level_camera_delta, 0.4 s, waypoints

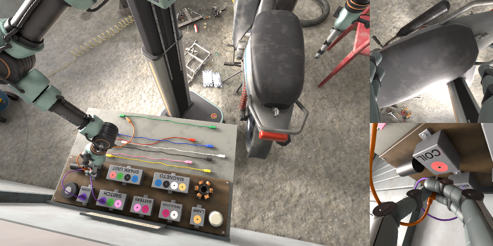R -468 755 147, -62 72 -30, 65 27 -71, 0, tips 0 -8 145, 12 -1 143, -12 12 147. L 500 623 588, 0 100 0, -65 0 -76, 126, tips 0 75 145, 12 -74 147, -12 -74 147. Base. Camera 844, -9 91 40, 100 10 0

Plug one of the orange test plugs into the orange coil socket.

R501508500504500500500t500509497i500498499m500483493 L500500500500500500500 B500500500
